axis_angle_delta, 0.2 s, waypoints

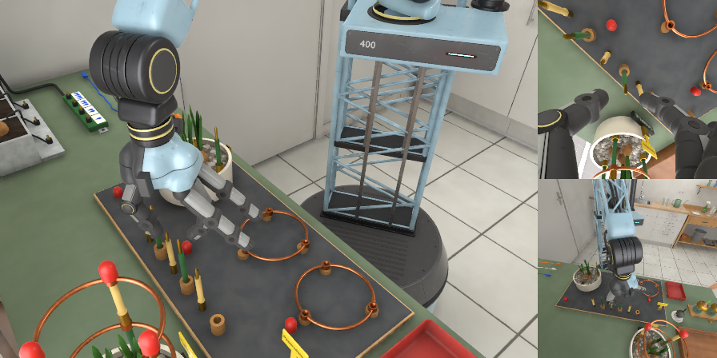R 761 -258 169, -1 5 -100, -17 98 5, 40, tips 0 -37 176, 30 124 157, 0 26 178, -30 121 160. Camera 1207 55 684, -74 -26 -62, -32 95 -1

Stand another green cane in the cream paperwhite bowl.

position: -0.1 0.0 0.0; rotation: -0.29 -0.74 -0.60 0.1; gripper: 2.1; thumb: 0.0 1.0 -0.3; index: 0.0 -0.2 0.2; middle: 0.0 -1.6 -0.6; ring: 0.0 0.2 -0.2
